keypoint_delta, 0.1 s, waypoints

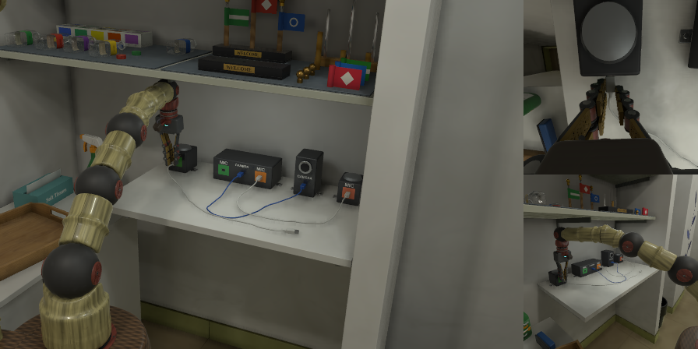R -303 709 1898, 4 99 11, 94 0 -34, 15. Base. Camera 770, 2 37 93, 100 -5 0

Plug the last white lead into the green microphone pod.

R502500507514500497486500507 B500500500
